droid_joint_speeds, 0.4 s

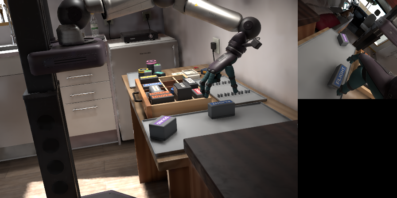R joints -3 84 -57 56 41 95 141, 519 -221 857, 0 0 -100, -100 5 0, 95, tips 15 -8 124, 24 102 125, 6 102 125, -10 40 66, -22 39 59. Torso joints 749. Base. Camera 68 -1181 1195, 19 93 -31, 97 -23 -10

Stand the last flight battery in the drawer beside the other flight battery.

[0.01, 0.02, 0.01, -0.01, 0.00, -0.01, 0.01, 0.01, 0.000, 0.000, 0.000, 0.000, 0.000, 0.000, 0.000, 0.000, 0.000, 0.000, 0.000, 0.000, 0.000, 0.000, 0.000, 0.000, 0.000, 0.000, 0.000]
